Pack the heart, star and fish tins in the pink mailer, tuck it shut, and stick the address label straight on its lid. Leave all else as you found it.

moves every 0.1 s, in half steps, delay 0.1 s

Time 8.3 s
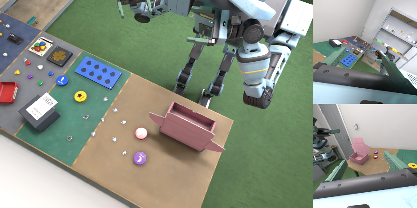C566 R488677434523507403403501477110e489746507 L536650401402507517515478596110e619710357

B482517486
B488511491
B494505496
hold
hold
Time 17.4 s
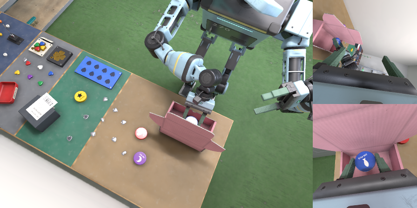C566 R546722327475573437407500537057e509703416 L590661326406525477475403500110e664720356

R497538505516502493500
R494560506522504490500
R492570502525504490500
R490570494520504491500
R490562486512502496500
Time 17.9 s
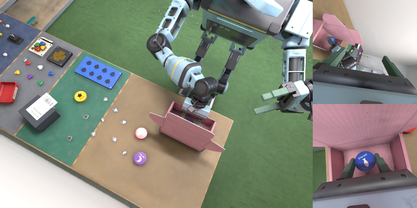C566 R544735327479585451408500539057e511706415 L590661326406525477475403500110e664720356

R491550485
R492534483500500500500
R495526485
R497522489500500500510
R499512494500500500508
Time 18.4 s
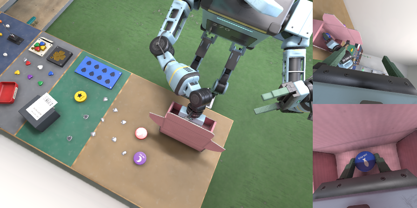C566 R542747323480587454408500540057e515710415 L590661326406525477475403500110e664720356

hold
hold
hold
hold
R504482509
R508460521
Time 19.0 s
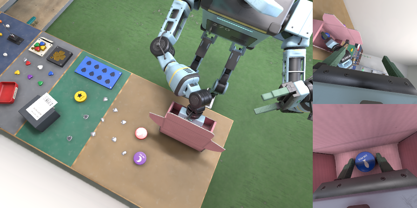C566 R542747323480587454408500540065e515710414 L590661326406525477475403500110e664720356

R511446528
R513440532
R507430535500496500500
R495426539501492498500
R460440539501480498500
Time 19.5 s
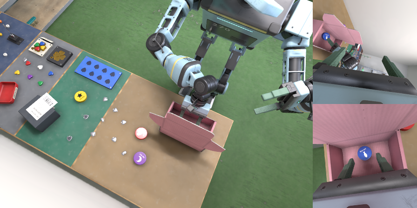C566 R545731332481586453408500538065e510706415 L590661326406525477475403500110e664720356

R425458534498470499505
R406472531497464498500
R404478530495462497504
R405484524493462496500
R407488518492464495505
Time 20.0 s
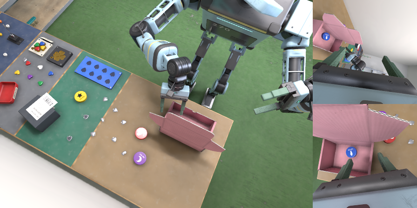C566 R523721341497585447400503509074e491703429 L590661326406525477475403500110e664720356

R405498512490466494500
R409506507487466494504
R415518497484466495500
R422528489483466497500
R431540483482468496500
